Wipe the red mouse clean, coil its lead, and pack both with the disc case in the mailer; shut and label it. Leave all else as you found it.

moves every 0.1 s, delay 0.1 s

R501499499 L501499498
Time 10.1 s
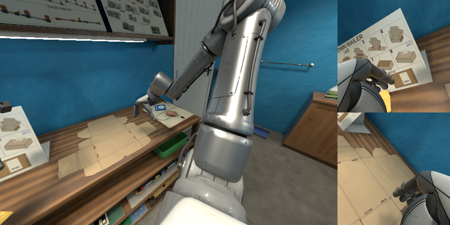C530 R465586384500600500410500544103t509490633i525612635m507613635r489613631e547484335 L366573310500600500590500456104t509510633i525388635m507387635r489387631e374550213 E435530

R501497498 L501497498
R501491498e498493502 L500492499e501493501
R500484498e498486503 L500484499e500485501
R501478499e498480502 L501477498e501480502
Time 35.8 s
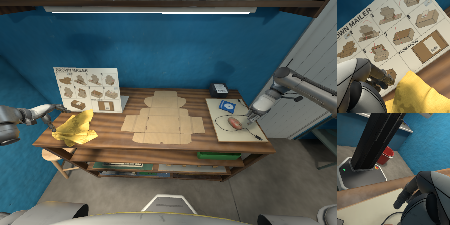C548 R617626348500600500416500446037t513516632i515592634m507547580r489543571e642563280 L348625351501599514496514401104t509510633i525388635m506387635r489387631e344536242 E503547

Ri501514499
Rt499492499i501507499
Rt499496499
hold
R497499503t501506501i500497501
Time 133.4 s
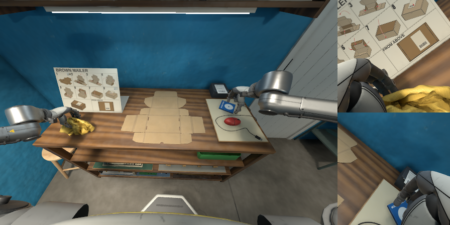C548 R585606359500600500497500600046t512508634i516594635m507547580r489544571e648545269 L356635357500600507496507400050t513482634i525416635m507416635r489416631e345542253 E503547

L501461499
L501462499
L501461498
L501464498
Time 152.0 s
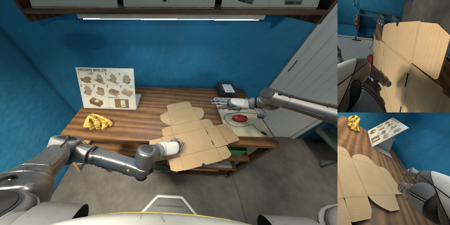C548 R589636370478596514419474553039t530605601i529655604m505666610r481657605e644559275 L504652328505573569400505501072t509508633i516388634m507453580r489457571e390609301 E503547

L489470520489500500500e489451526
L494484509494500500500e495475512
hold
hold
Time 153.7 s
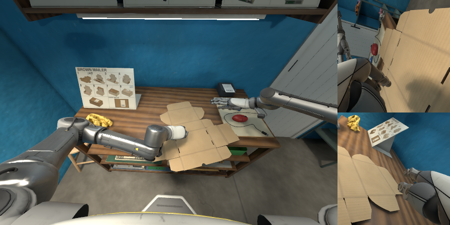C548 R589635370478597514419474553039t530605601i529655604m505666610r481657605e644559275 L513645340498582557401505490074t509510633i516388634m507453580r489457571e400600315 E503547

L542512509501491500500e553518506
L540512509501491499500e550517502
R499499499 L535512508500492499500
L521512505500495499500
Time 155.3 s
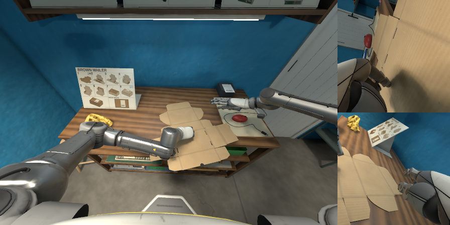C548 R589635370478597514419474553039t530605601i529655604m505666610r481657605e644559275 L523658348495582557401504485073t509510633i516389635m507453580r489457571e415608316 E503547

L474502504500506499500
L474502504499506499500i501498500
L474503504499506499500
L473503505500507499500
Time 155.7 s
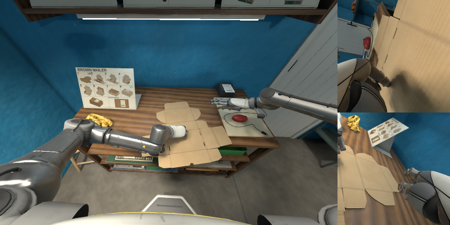C548 R589635370478596514419474553039t530605601i529655604m505666610r481657605e644559275 L513658349500582558400504494073t509509633i516388634m507453580r489457571e403602315 E503547

L475503504500506499500t500501500
L483502503
L492502501499501499500
Lt500502499
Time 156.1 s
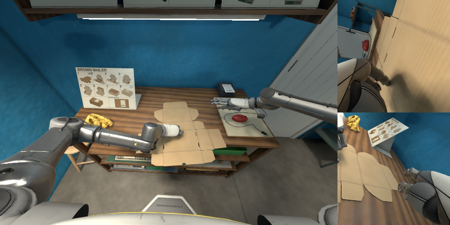C548 R589635370478597514419474553039t530605601i529655604m505666610r481657605e644559275 L506658351504581558400504500073t509509633i517386634m507453580r489457571e395597313 E503547

hold
L498502500i501502501
hold
L497502501t500502500
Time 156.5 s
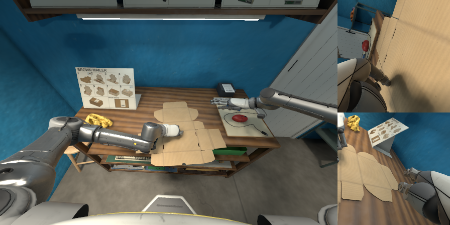C548 R589635370478597514419474553039t530605601i529655604m505666610r481657605e644559275 L506658351504582558400504501073t509509633i517387634m507453580r489457571e394597313 E503547

L492502503500502499500i500502500
L487502506500503499500t500503499
L483502507500504499500
L482502508499504499500
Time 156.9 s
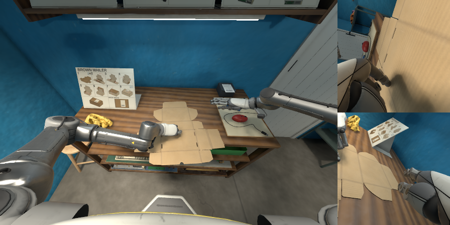C548 R589635370478597514419474553039t530605601i529655604m505666610r481657605e644559275 L503658352506581558400505504074t509511633i516388634m507453580r489457571e392595313 E503547

L482502508499504500500
L483502508500504500500
L482502508500505499500i501503501
L483502507499505499500i501505502
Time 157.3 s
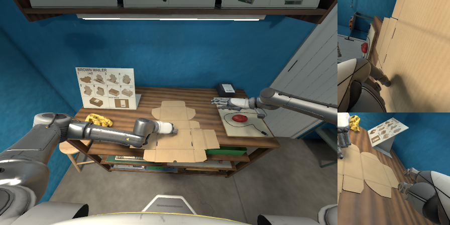C548 R589635370478597514419474553039t530605601i529655604m505666610r481657605e644559275 L497658355510581557401504510075t509511632i516388634m507453580r489457571e387590313 E503547

L488502505t500499500i501506502
Lt500499501i501507502
L497502501500500500500i501508502
Lt500498501i501508502
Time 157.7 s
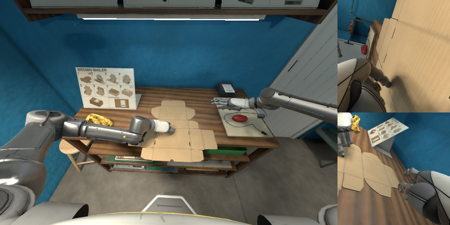C548 R589635370478597514419474553039t530605601i529655604m505666610r481657605e644559275 L494658357512582556401505514074t509512632i516390635m507453580r489457571e384587312 E503547

Li502509502
Li502509502
Li502509502
Lt500498500i502509502
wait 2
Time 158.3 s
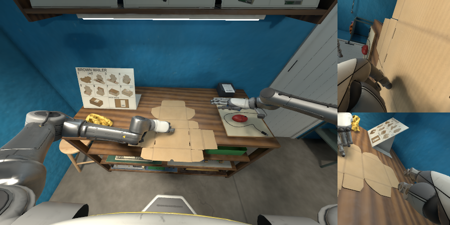C548 R589635370478597514419474553039t530605601i529655604m505666610r481657605e644559275 L493658357512582556401505514072t509511633i516393635m507453580r489457571e384587312 E503547

Li503508502
Lt500497501
Lt501496501
Lt501495501i503508502
hold
Lt501494501
Lt501495501
hold
Li503508502
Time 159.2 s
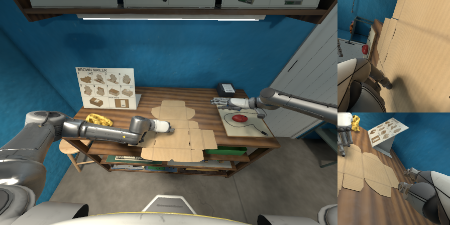C548 R589635370478597514419474553039t530605601i529655604m505666610r481657605e644559275 L493657357512582557401505513069t509509632i516394636m507453580r489457571e384587312 E503547

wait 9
Li503507502
hold
hold
Li503506501
hold
Li503505501
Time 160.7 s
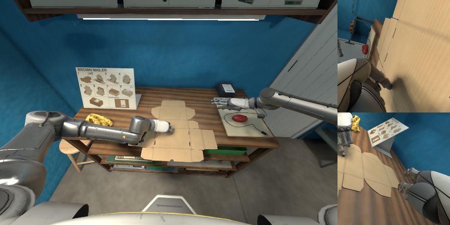C548 R589635370478597514419474553039t530605601i529655604m505666610r481657605e644559275 L493657357512582557401505513069t509509632i516394636m507453580r489457571e384587312 E503547

Li503505501
R498500499 L499502500
R490503499500500498500 L499491498
R481508499499500497500 L501479495501500500500i503506502
R476509499498500497500e492497516 L507480479504498500500t500502500i500498500e499499500
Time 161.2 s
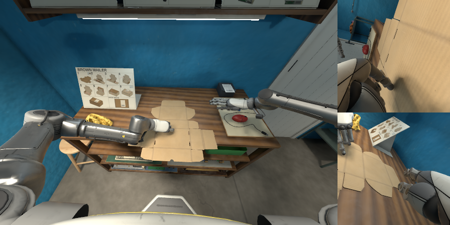C548 R587637370479597514419475553039t530604601i529655604m505666610r481657605e644559275 L493655356512582557401505513064t509506633i519398637m507453580r489457571e383586312 E503547

R476509498498500497500e491496517 L513490461506496500500t499504500i497491498e503523490
R483505498 L517498451508495499500i497490497e507541483
L518500450508494499500i498493498
L517502453508494499500
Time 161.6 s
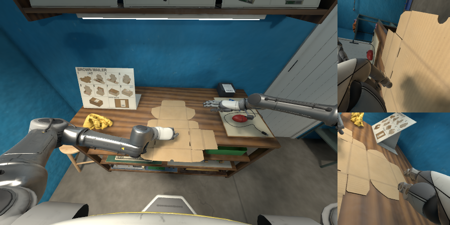C548 R579640370483598511418479553039t530604601i529655604m505666610r481657605e642557281 L499651341509576564400505508073t509510633i517390635m507453580r489457571e384593308 E503547

L515504458507495499500
L509510469505497500500
L503517483
L500518492
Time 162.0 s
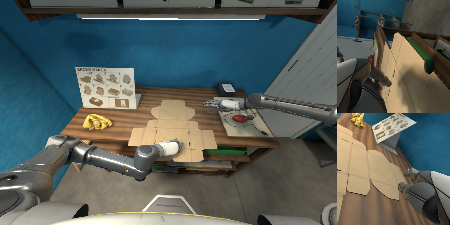C548 R579640370482598511418479553039t530604601i529655604m505666610r481657605e641557281 L504654326505571571400505502074t509510633i516388634m507453580r489457571e390610300 E503547

L499516494
L499512496e500503495
L499511497e500502497
Le499501498
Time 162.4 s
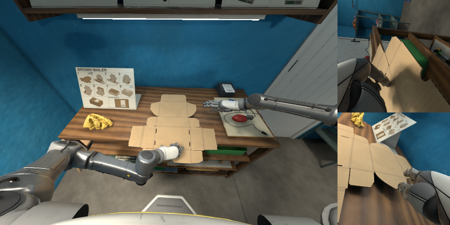C548 R579640370482598511418479553039t530604601i529655604m505666610r481657605e641558281 L504660324505570571400505502074t509510633i516388634m507453580r489457571e391615296 E503547

L499503499
hold
hold
hold
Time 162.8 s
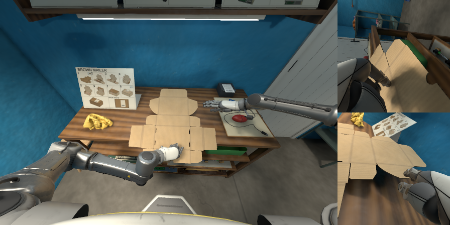C548 R579640370482598511418479553039t530604601i529655604m505666610r481657605e641558281 L504661324505570571400505502074t509511633i516388634m507453580r489457571e391615295 E503547

R498516503501496501500
R497532506502492503500 L499500499500500499500i500499500
R496540506502491504500 L499500500t500499501
R496539506502491504500
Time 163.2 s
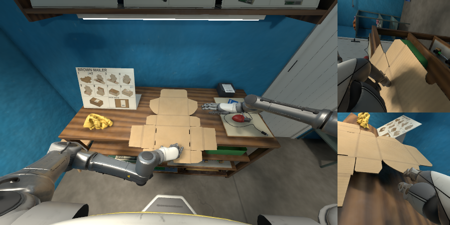C548 R578649372479597512415476547039t530604601i529655604m505666610r481657605e639566283 L504661324505570571400505502074t509511633i516388634m507453580r489457571e391615295 E503547

R494536506502491503500e479540513
R491531506502492503500e477534515 Lt500499501
R482521505502494504500e479526513
R473512504502496505500e482520511
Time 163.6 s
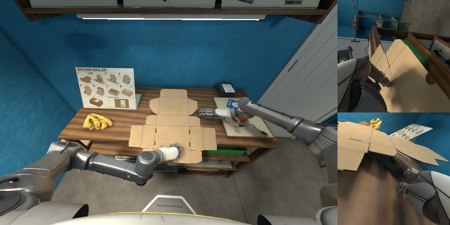C548 R575664375472595511411470535039t530604601i529655604m505666610r481657605e631583287 L504661324505570571400505502073t509510633i516389634m507453580r489457571e390615295 E503547

R469505504502497505500
R469504503502497505500 Li500499500
R469504504502497505500
R469505504502497505500 Lt500499500
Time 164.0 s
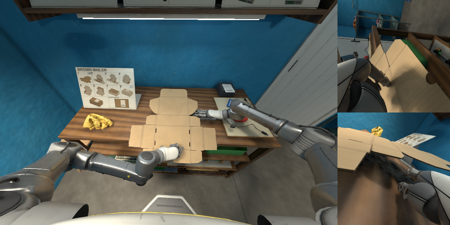C548 R562667377463592512412462529039t530604601i529655604m505666610r481657605e625591291 L504661324505570571400505502074t509510633i516388634m507453580r489457571e391615295 E503547

R469505504502496505500
R471504504502497505500e479512512
R481502502501498503500e486506509 L500495500
L500490502501500500500
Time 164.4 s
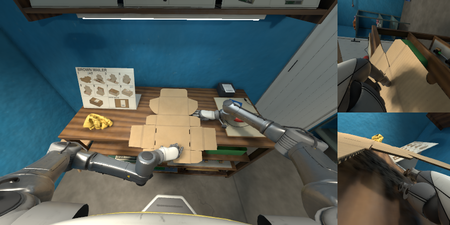C548 R550669379456589512414455524039t530604601i529655604m505666610r481657605e617597295 L504661324505570571400505502074t509510633i516388634m507453580r489457571e391615295 E503547

L500486508503500500500
L501484514504500499500
L501486524504500499500t500501500
R499499499 L501491533504500500500e501485516
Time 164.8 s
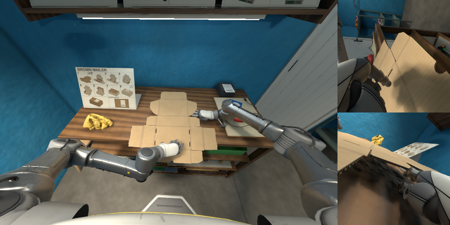C548 R549669379456589512414455523039t530604601i529655604m505666610r481657605e616597296 L504655329506568573400506502073t509509633i516388634m507453580r489457571e391613297 E503547

L500496533504500500500e502487514
L501499526503500499500
L500504514503500499500
Ri500499501 L500510504503500500500
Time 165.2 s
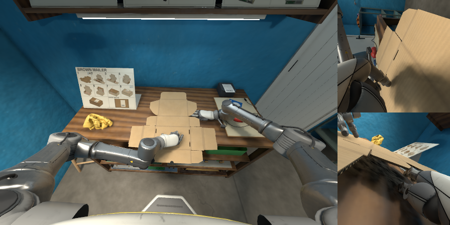C548 R549669379456589512414455523039t530604601i529655604m505666610r481657605e616598295 L505654342506564577400506502074t509511633i516388634m507453580r489457571e392609302 E503547

L499513500502500500500
R500496498500500499500 L499514500502500500500t500499500
R500486495499499495500i500501498 L498512500
R501474491498497490500i500502497 L498509499t500497501
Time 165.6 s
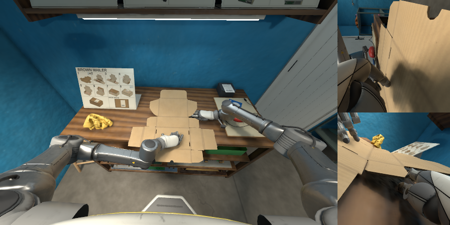C548 R549669379458590511413456524038t530604601i529653607m505666610r481657605e616597296 L505658343505560580400504503076t508512632i515388634m507453580r489457571e392611301 E503547

R502467488497496487500i500503497 Li503500500
R501468486497496487500i501504496 Lt501496501
R500471482498495492500e513466503 Lt501496501
R499476480499494497500 Li504500501
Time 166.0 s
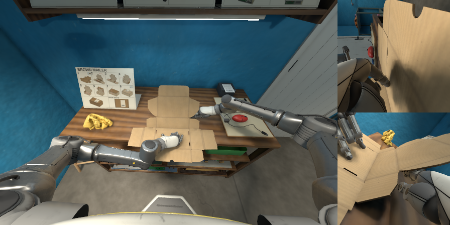C548 R551657373474596506406473520039t530604601i528655605m505666610r481657605e624582297 L505658343505560579400504503075t509512632i515387634m507453580r489457571e393612300 E503547

R499485485 L499504499499500498500t500496502i503501501
hold
Lt501495501
Ri502500499 Li503501500
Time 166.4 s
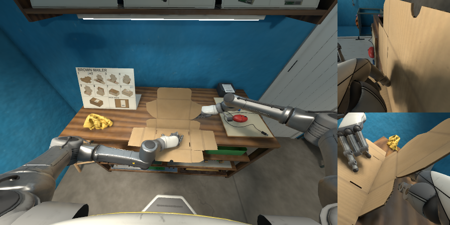C548 R551652369475597504405474517039t530604601i528656604m505666610r481657605e628576296 L505659343506561579400505503075t509511632i516387634m507453580r489457571e392612300 E503547

R499498498500498500500i502500500
R499490489500494496500 Lt501496502i503502501
R500483481500490491500 Li503504501
R500481478500490487500 Li503505502
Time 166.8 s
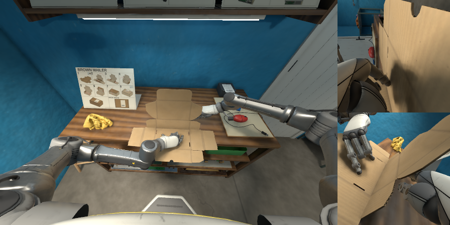C548 R551650366478598502403478511039t530604601i529655604m505666610r481657605e628574296 L505659343506561579400505503075t509511632i516387634m507453580r489457571e392612299 E503547

R499482481499492485500 Lt501495502i503507502
R499484482499494484500e499468508 Lt501494502i503508503
R499487481500495483500e496468510 Li503510503
R498489479500497482500e495473509 Li503511503
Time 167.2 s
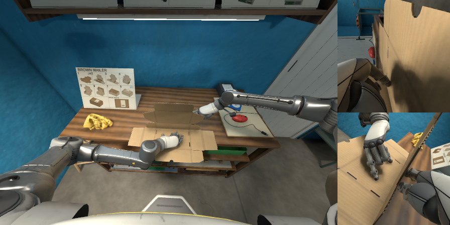C548 R552644358501600500400501501039t530604601i528655604m505666610r481657605e629561299 L505659343506561579400506503075t509512632i516388634m507453580r489457571e392612300 E503547

R497492477500498482500i503500500 Lt501493502i503512503
R496496476500498482500i504499500 Li503512503
R495499477500499484500 Li503512503
R497500485500499490500i504499501 Lt501492502
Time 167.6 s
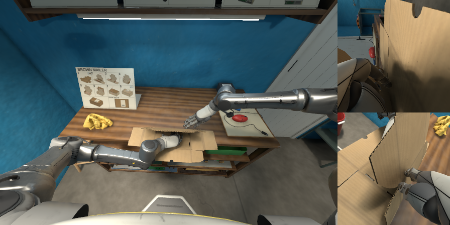C548 R552641349527596500404527499040t530604601i528656603m505666610r481657605e627551302 L505658343506560579400506503074t509512632i516391635m507453580r489457571e392612300 E503547

R499499494500499496500i503499502 L498505500
Ri503499501 Lt501492502
R500501501500499501500i503498502
R501501509500499507500 Lt501491502
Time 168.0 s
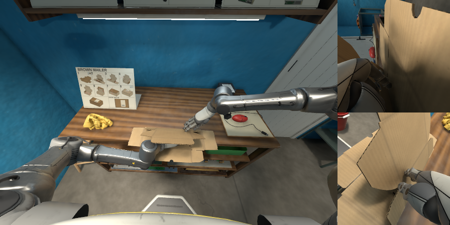C548 R552640346532595500405532500040t530604601i529656603m505666610r481657605e626550304 L505658343506560579400506503073t509512632i516393635m507453580r489457571e392612300 E503547

R503500517499499513500 Lt501491503
R503502522500501517500
R502505522500502517500i501499502
R502508520500503517500
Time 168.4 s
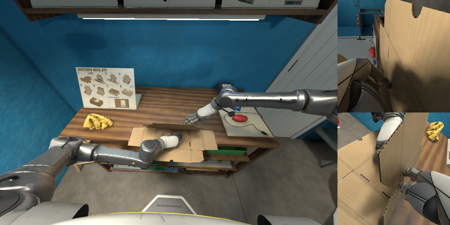C548 R552641354513599500401513500039t530604601i531655605m505666610r481657605e628553301 L505658343506560579400506503072t509511633i516393635m507453580r489457571e392612300 E503547

R501510520501505517500i500499501 Lt501491502
R501513521501507515500i499499501
R500517523502509514500e496527499
R501521526502511511500i499501499 Lt501491503
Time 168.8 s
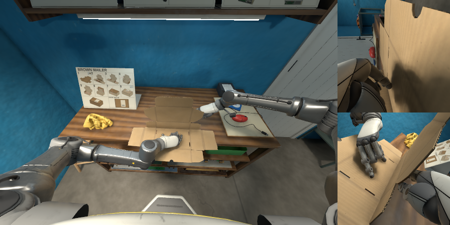C548 R552646363489599501401489509039t530604601i530654606m505666610r481657605e629563299 L505658343506560579400506503072t509511633i516393635m507453580r489457571e392612300 E503547

R505523527501512507500
R520516518501510503500
R536506507501507500500
R546500500501505499500e515496483
